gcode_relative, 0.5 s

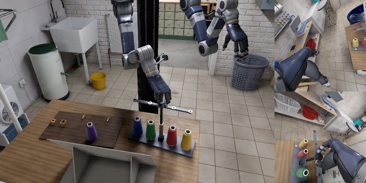R 599 -154 1145, 0 0 -100, 94 35 0, 24, tips 13 26 125, 24 64 125, 6 67 126, -10 41 61, -21 39 55. L 514 233 1295, 0 0 -100, -100 0 0, 96, tips 15 12 123, 21 -106 124, 4 -106 125, -13 -107 122, -28 -104 102. Base. Camera 1337 -452 1756, -80 19 -57, 26 96 -4

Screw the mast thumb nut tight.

T1 G91 G1 X0.0 Y0.3 Z0.3 A0.1 B0.3 C0.7 S6.4
T1 M100 (thumb) 1.3 17.5 -6.6
T1 M100 (index) -1.1 -6.7 -2.8
T1 M100 (middle) -0.9 -6.3 -3.2
T1 M100 (ring) 0.1 0.0 -2.8
T1 M100 (little) 0.2 0.4 -2.8
